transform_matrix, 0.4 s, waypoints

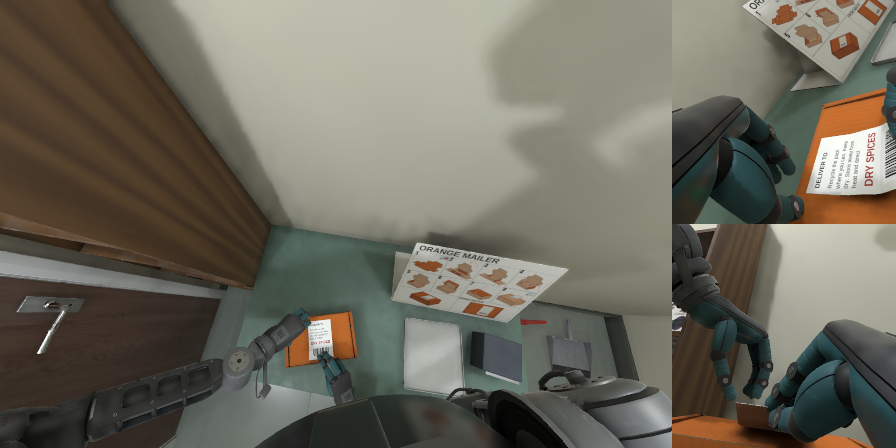R 91 57 919, 84 37 -40, 50 -22 84, 0, tips 15 40 124, 24 49 125, 6 52 125, -10 43 55. L 194 103 933, 10 -22 -97, -47 85 -24, 20, tips 15 -29 124, 21 -64 125, 4 -65 125, -12 -65 122. Base. Head -12 69. Camera 215 -12 1713, 35 -8 -93, -21 -98 0
right matrix: -0.222 0.497 0.839 0.091 0.904 -0.217 0.368 0.057 0.364 0.840 -0.401 0.919; gripper: 0.000; thumb: 0.015 0.040 0.124; index: 0.024 0.049 0.125; middle: 0.006 0.052 0.125; ring: -0.010 0.043 0.055
left matrix: -0.877 -0.470 0.100 0.194 -0.480 0.850 -0.218 0.103 0.018 -0.239 -0.971 0.933; gripper: 0.020; thumb: 0.015 -0.029 0.124; index: 0.021 -0.064 0.125; middle: 0.004 -0.065 0.125; ring: -0.012 -0.065 0.122
base: 0.000 0.000 0.000
head: -0.211 1.201

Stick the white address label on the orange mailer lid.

right matrix: -0.222 0.497 0.839 0.090 0.904 -0.217 0.368 0.057 0.365 0.840 -0.402 0.911; thumb: 0.018 0.053 0.119; index: 0.022 0.044 0.123; middle: 0.005 0.046 0.122; ring: -0.010 0.042 0.056
left matrix: -0.875 -0.475 0.098 0.195 -0.484 0.847 -0.219 0.093 0.021 -0.239 -0.971 0.932; gripper: 0.021; thumb: 0.015 -0.029 0.125; index: 0.021 -0.064 0.126; middle: 0.004 -0.066 0.125
